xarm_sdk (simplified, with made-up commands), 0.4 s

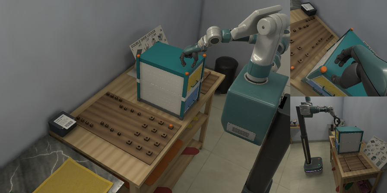R 446 -331 1184, 2 -1 -100, 99 15 2, 30, tips 15 25 124, 24 70 125, 6 69 125, -10 40 66, -21 39 59. Base. Camera -49 857 2010, 42 -64 -64, -83 -55 0
arm.set_servo_cartesian([445.5, -330.9, 1184.1, 179.1, 0.4, 98.5])
arm.set_gripper_position(262)
arm.move_thumb(15.3, 24.6, 124.2)
arm.move_index(23.9, 69.6, 125.3)
arm.move_middle(6.2, 68.9, 125.4)
arm.move_ring(-9.7, 40.5, 65.6)
arm.move_little(-21.4, 38.8, 59.2)
base.move(0.0, 0.0, 0.0)

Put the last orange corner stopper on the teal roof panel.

arm.set_servo_cartesian([451.6, -233.4, 1166.8, 180.1, -0.4, 91.2])
arm.set_gripper_position(267)
arm.move_thumb(15.5, 25.3, 124.2)
arm.move_index(23.9, 69.9, 125.3)
arm.move_middle(6.2, 69.0, 125.3)
arm.move_ring(-9.7, 40.5, 65.5)
arm.move_little(-21.1, 38.8, 58.9)
base.move(0.0, -0.1, 0.0)
